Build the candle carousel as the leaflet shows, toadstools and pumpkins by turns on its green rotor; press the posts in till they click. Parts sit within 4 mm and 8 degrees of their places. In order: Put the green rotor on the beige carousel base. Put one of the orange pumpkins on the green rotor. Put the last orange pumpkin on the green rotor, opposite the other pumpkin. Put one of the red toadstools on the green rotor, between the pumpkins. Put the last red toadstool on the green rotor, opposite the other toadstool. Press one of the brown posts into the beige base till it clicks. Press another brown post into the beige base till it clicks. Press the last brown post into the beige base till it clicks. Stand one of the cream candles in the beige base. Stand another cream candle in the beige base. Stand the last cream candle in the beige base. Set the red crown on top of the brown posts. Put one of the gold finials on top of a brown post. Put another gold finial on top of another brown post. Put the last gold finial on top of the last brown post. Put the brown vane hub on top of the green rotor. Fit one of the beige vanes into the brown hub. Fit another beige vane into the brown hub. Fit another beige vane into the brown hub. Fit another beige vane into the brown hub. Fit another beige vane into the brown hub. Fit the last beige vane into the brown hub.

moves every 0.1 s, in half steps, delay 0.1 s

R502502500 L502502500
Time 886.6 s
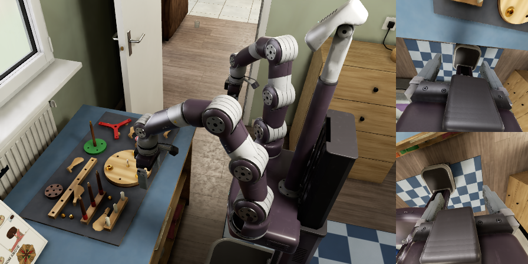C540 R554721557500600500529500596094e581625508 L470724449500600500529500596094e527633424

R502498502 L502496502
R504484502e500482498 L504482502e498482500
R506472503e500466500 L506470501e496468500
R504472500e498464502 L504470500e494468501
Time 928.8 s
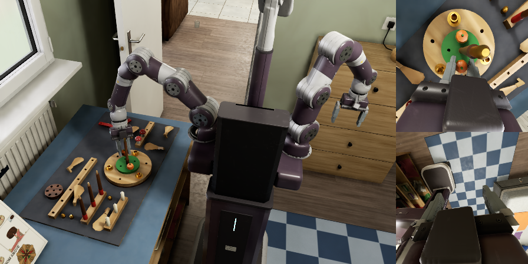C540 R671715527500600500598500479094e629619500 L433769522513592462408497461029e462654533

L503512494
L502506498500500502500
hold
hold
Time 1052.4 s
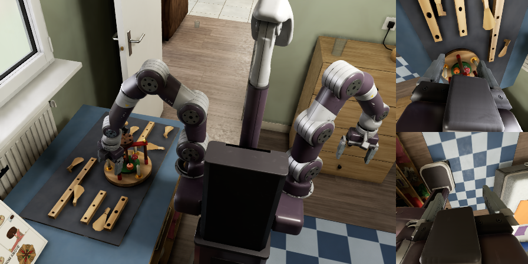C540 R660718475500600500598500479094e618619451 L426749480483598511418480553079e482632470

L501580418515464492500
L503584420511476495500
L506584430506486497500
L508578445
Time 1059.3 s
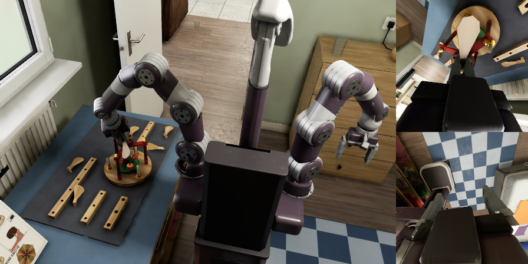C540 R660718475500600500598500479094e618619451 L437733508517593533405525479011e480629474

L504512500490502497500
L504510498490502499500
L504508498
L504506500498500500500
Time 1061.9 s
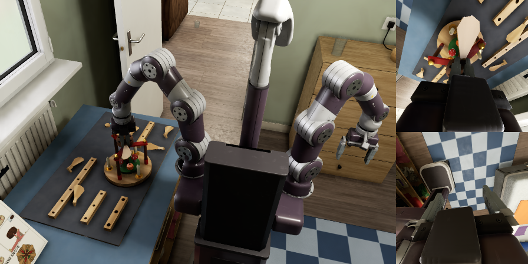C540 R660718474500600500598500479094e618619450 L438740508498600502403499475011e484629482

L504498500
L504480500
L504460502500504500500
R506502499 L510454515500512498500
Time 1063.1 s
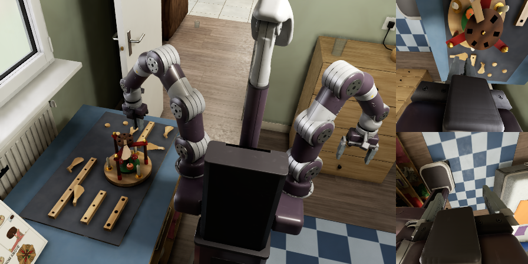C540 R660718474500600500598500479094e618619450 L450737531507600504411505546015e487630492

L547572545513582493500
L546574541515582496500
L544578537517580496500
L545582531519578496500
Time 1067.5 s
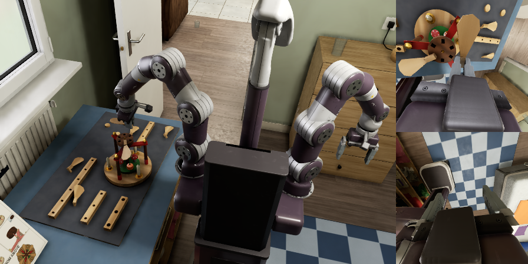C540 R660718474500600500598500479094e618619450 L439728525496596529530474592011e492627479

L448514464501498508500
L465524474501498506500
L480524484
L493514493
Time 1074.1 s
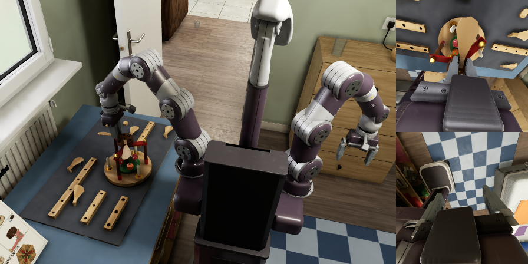C540 R660719473500600500598500479094e618620450 L427737519506600498528501596020e474634491

L492462481502506500500
L480478466506512503500
L469500450508522503500
L458522439511532505500
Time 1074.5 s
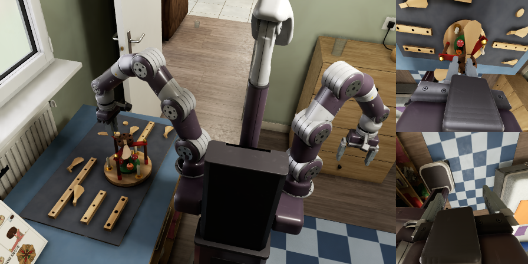C540 R660719473500600500598500479094e618620450 L424731514505600500535498594020e476631486

L451540430515542508500
L450554428517548510500
L452562428519552512500
L453566431518554516500
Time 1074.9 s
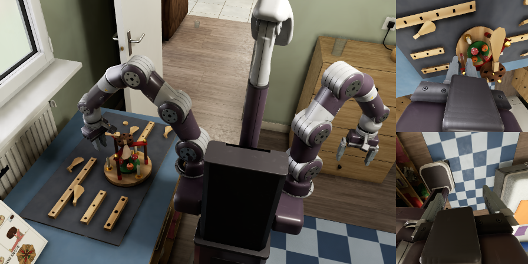C540 R660719473500600500598500479094e618620450 L413740499502599511564490577020e469634479

L455570433518554520500
L455570435518554522500
L457572435516552522500
L457574437515550524500
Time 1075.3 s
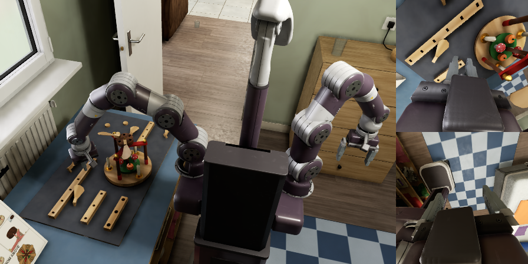C540 R660719473500600500598500479094e618620450 L402755484497597525590492543020e457644468

R504502500 L459574437514548524500
L462566442512540521500
L471560451510530519500
L482548464506520515500
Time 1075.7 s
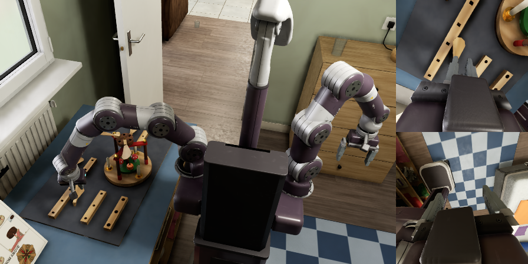C540 R660719473500600500598500479094e618620450 L393770471493593537599504511020e447659457

L490538479503512508500
L499524492
hold
hold
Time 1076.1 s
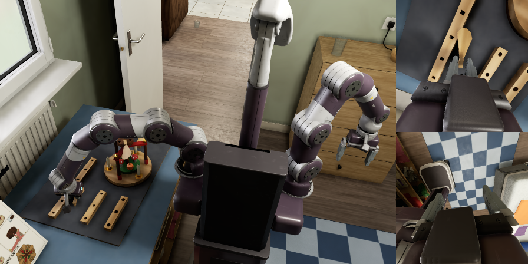C540 R660719473500600500598500479094e618620450 L390777466491591539600508503020e444668451

L504500502500500502500
hold
L504504500
L504516502500500502500
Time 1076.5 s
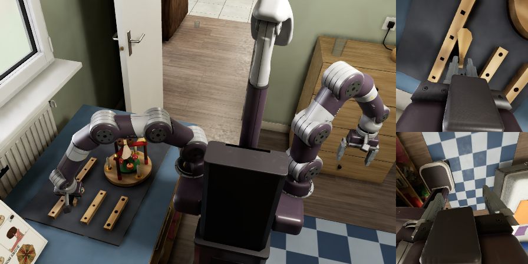C540 R660719473500600500598500479094e618620450 L390777467491592539600509503020e444668451

L502524502500498504500
L502524502
L506518501
L506508501
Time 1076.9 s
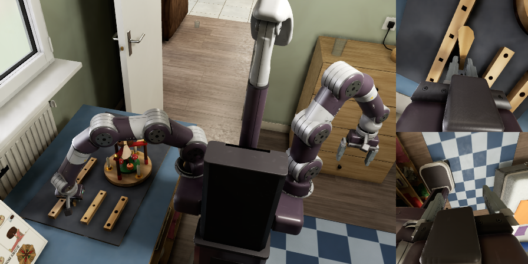C540 R660719473500600500598500479094e618620450 L390782467489592539599510504020e443672451

hold
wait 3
L504500502
hold
L506500503
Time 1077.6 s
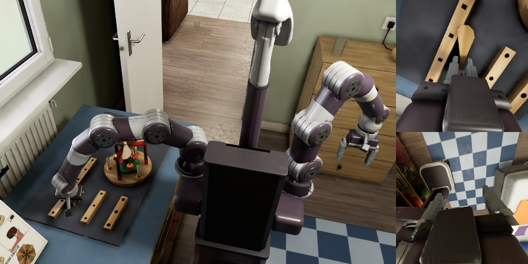C540 R660719473500600500598500479094e618620450 L389782467489592539599510504020e443673451

hold
hold
L504500502500500500480
hold
hold
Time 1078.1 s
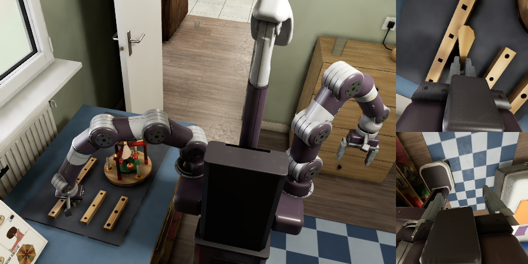C540 R660719473500600500598500479094e618620450 L389782467489592539599510504011e442673452

hold
L506498501
L506484503
L508466505
L517452514500486496500
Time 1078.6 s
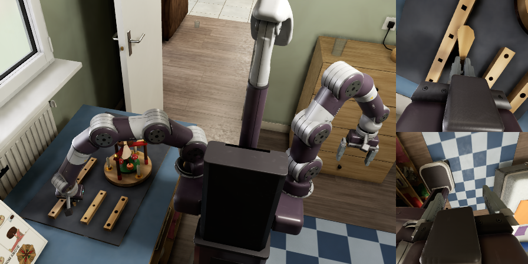C540 R660719473500600500598500479094e618620450 L389781467489592539599510504011e443671452

L527446529499464490500
L536440542498446486500
L543438549498432482500
L547438549500422480500
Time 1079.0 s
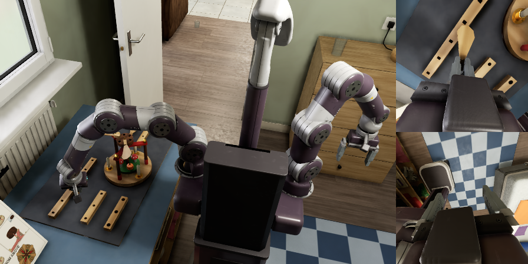C540 R660719473500600500598500479094e618620450 L394770472485593534596505528011e449658457

L547440547502418482500
L545442545504416484500
L545444545504416486500
L546448541505418490500
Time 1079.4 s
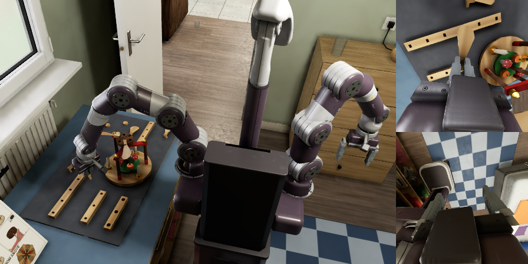C540 R660719473500600500598500479094e618620450 L403756482479595523561494579011e460642467

L542450539507422493500
L538452538509428495500
L538458536508432497500
L538458534508434499500
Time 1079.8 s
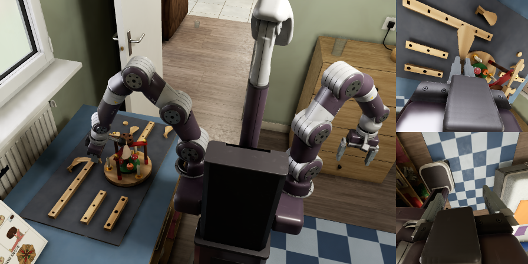C540 R660719473500600500598500479094e618620450 L411745491473595513506488599011e471631474

L542458537508434501500
L546458541508432501500
L547462545510434503500
L547474545510444503500
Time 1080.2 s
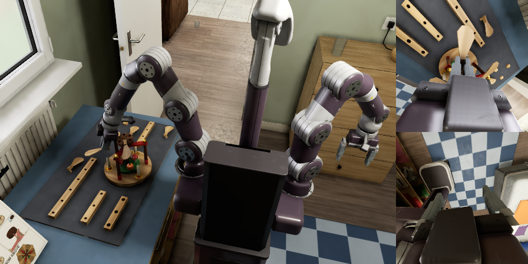C540 R660719473500600500598500479094e618620450 L419735499468595505458481589011e484625478

L542490539508458503500
L533508528504474500500
L522514517502486500500
hold
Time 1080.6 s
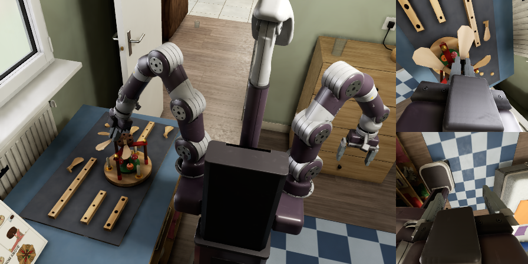C540 R660719473500600500598500479094e617620450 L427732508465594499433476570011e490624481

hold
hold
hold
hold
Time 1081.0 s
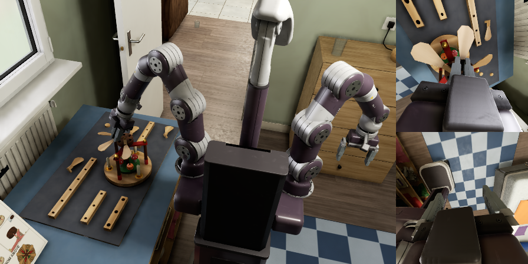C540 R660719473500600500598500479094e618620450 L428733508465594498431476568011e490624482

L506504499
hold
hold
hold
L506506499502500498500
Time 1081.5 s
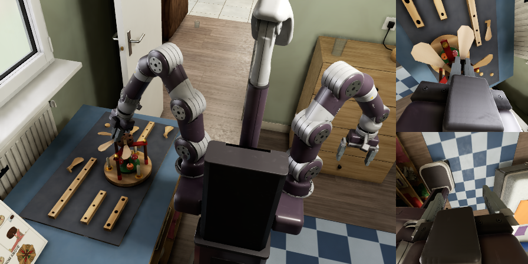C540 R660719473500600500598500479094e618620450 L428733508465594498431476568011e490624482

L508510499505498494500
L508512499505498492500
L506510501503500494500
L504508500502500498500
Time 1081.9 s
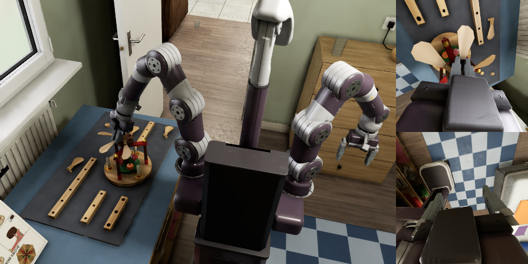C540 R660719473500600500598500479094e618620450 L429734508469595501430477567011e489624482

L504506498
L506504497
L504502496496500502500
L504502496490500501500
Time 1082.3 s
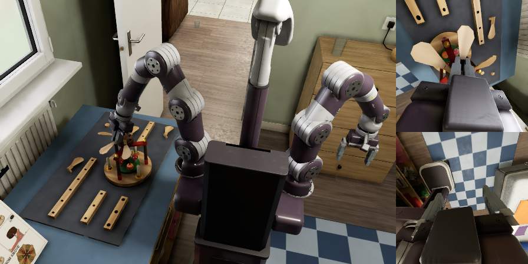C540 R660719473500600500598500479094e618620450 L429735508470595501429477567011e488625482

L504504498484500498500
L504504502476500499500
L504504504474500499500
L506504505476500499500
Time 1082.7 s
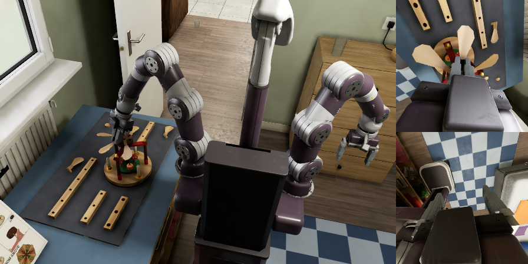C540 R660719473500600500598500479094e618620450 L428736508470595488429487570011e487626485

L503504506478502500500
L504504504480502500500
L504506504484500498500
L504508502488500499500
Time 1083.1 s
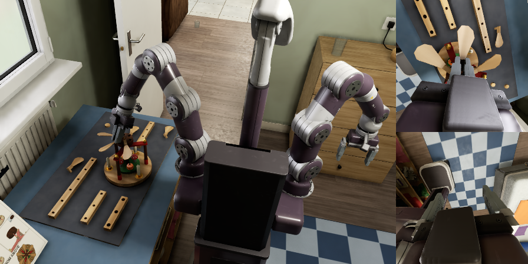C540 R660719473500600500598500479094e618620450 L428736509471592473430499571011e484629492

L504510500
L506510499498500502500
hold
R504504496 L502502498500500500500
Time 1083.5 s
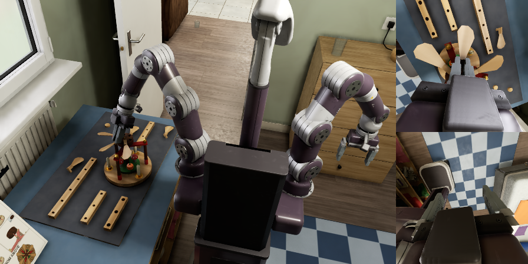C540 R660719473500600500598500479094e618620450 L428737509471591469430502571011e483631495

L502502498
R502502500
hold
hold
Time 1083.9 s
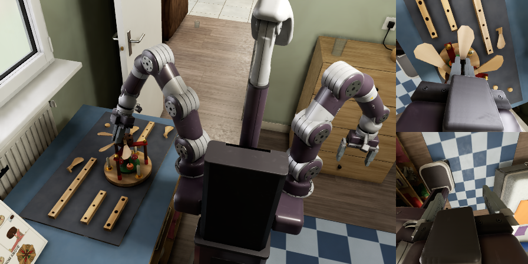C540 R660719473500600500598500479094e618620450 L428738509471591469430502571011e483631495

hold
L504502498500500500510
L504502500500500500504
L504500500
hold
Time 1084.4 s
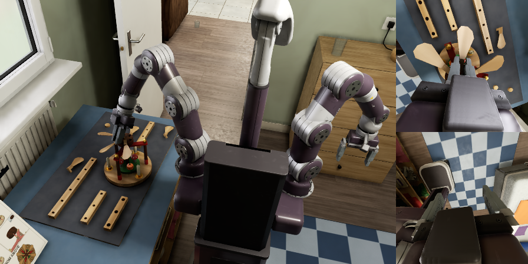C540 R660719473500600500598500479094e618620450 L428738510472591469430502571015e483631495

L504492498
L504476498
L506462505498504498500
L508462523499514494500
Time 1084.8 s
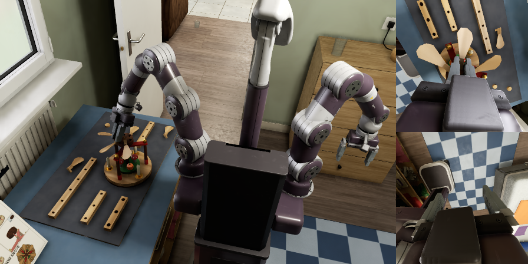C540 R660719473500600500598500479094e618620450 L428734510472591469430502571015e484630494

L505474545497528488500
L503492569494546479500
L503508583495560473500
L499524586495570471500
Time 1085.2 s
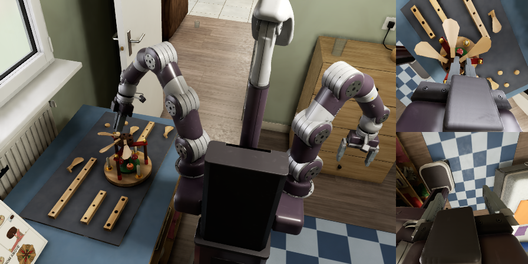C540 R660719473500600500598500479094e618620450 L429729521475593473453512587015e485629495

L497536582497576472500
L497544578499580474500
L498548574501582476500
L498552570502584478500
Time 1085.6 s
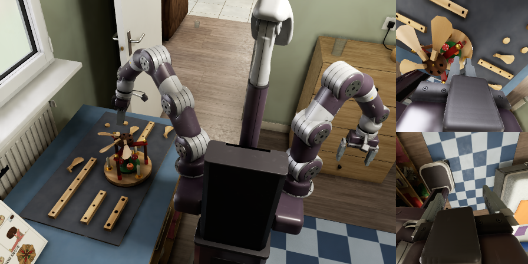C540 R660719473500600500598500479094e618620450 L427737539483597483512519597015e480637505

L501556566504586480500
L503558563508586481500
L503560561510584483500
L506564557509584487500
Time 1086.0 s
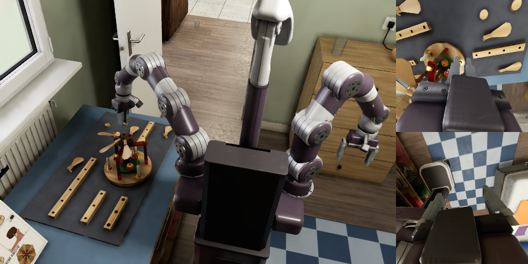C540 R660719473500600500598500479094e618620450 L427749554491599494570510570015e474647513

L508570555511584491500
L512574554513582493500
L513574550515576494500
L514570540515564496500
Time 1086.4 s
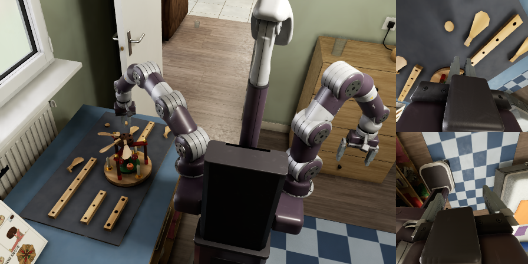C540 R660719473500600500598500479094e618620450 L428764567499600505599501516015e469660520

L515562530512550499500
L512548517508532501500
L509532509506516501500
hold
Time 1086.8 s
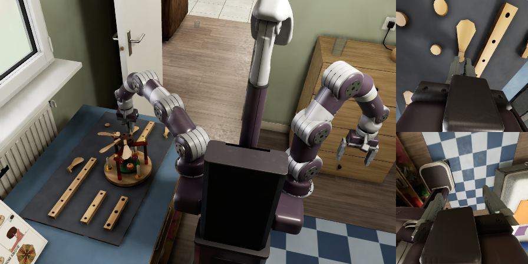C540 R660719473500600500598500479094e618620450 L430777574503599511599499483015e467672524

L504504496
hold
hold
hold
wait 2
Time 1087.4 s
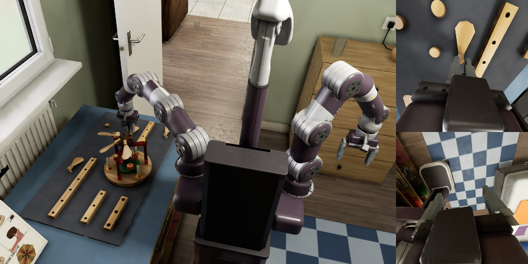C540 R660719473500600500598500479094e618620450 L430778574503599512598499482015e467674525

L502498496
L500496496
hold
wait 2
L505500494500500500511
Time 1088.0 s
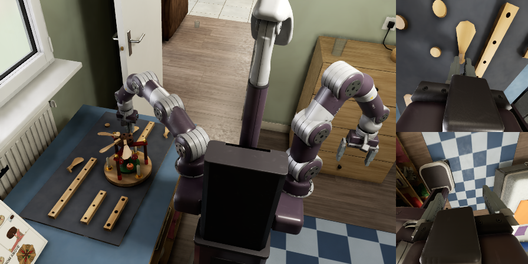C540 R660719473500600500598500479094e618620450 L430777574503599512598499482015e466673524

hold
L504500496
hold
L504504496
L504518498
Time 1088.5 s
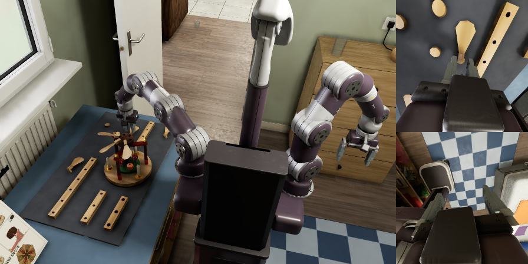C540 R660719473500600500598500479094e618620450 L430777574503599512598499482026e466673524

L504528498502498500500
L504528496
L504520496
L504508496
